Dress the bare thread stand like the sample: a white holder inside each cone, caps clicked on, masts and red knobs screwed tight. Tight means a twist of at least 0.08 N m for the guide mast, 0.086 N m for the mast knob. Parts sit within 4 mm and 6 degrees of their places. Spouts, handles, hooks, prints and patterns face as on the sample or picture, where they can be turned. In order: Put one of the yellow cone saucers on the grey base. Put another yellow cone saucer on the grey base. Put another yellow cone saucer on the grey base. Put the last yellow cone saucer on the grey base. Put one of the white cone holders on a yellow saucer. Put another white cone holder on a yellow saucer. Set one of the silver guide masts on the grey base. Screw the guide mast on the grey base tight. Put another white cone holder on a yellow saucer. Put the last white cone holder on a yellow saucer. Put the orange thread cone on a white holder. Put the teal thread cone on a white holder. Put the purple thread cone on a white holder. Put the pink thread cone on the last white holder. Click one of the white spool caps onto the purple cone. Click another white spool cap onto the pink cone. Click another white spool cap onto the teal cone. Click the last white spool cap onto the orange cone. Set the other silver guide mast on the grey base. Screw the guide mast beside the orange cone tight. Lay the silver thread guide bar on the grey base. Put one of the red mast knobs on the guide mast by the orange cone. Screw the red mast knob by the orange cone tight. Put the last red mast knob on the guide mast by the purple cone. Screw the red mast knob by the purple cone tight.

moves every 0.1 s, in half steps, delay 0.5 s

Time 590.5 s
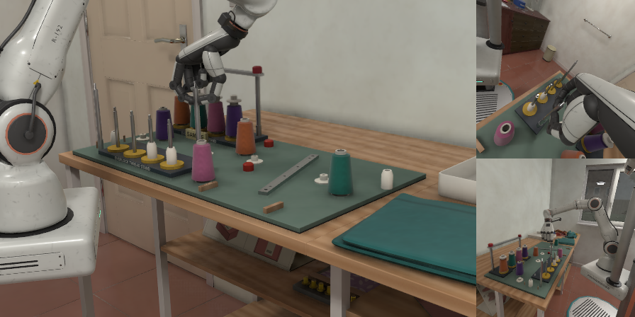C517 R472582626492599491413498549000t526552654i529579656m509564589r485561579l469560572e430493559

R501502494502538498500
R501502494500538498500
R501502494500538498500
R501502494502538498500
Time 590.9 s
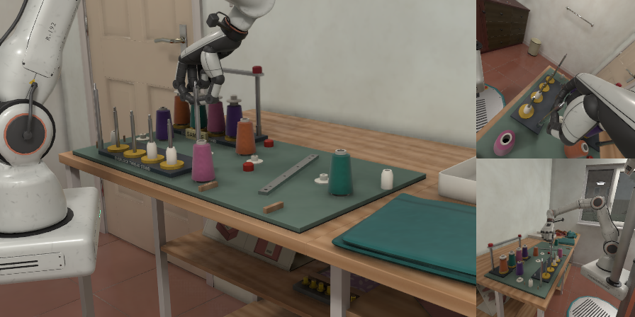C517 R472582626490599493428498569000t526552654i529579656m509564589r485561579l469560572e426490554

R501502494502538498500
R501502494500536498500
R501502494500534500500
R501502494500528500500
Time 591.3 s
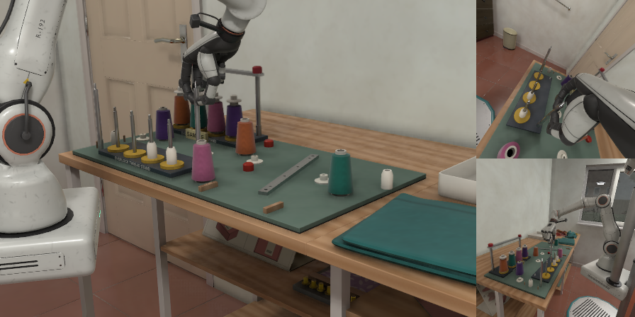C517 R472582626488599495449498586000t526552654i529579656m509564589r485561579l469560572e420486548

R498502496500516498500
R498502498500506498500
hold
hold
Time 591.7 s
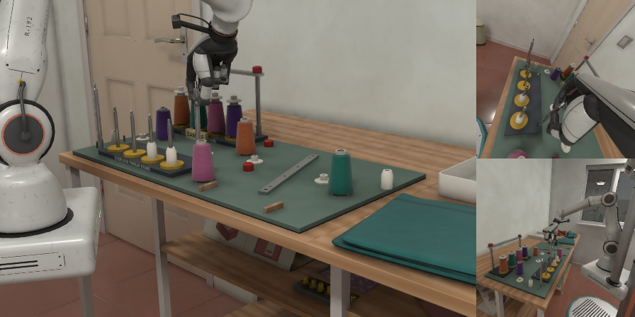C517 R473582626488599499475498597000t526552654i529579656m509564589r485561579l469560572e412483543

R500496496
R500490496
R500486498
R498484498
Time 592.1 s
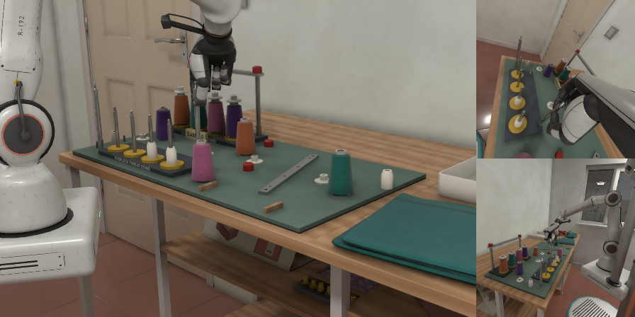C517 R473582625488599501488498599000t526552654i529579656m509564589r485561579l469560572e408482540

R498488498
Rt503514494i500486492
hold
hold
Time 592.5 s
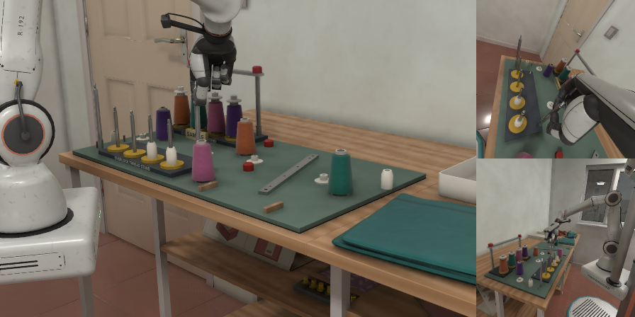C517 R473582625488599501489498599000t526552654i529579656m509564589r485561579l469560572e408482540

Ri503487493
hold
hold
R498502498
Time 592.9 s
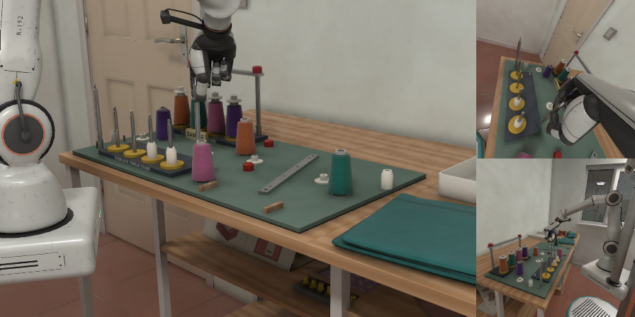C517 R473580625488599501489498599000t526552654i528579656m509564589r485561579l469560572e408482539

R500506496498500498500
R500508496
R498506498
R498506498
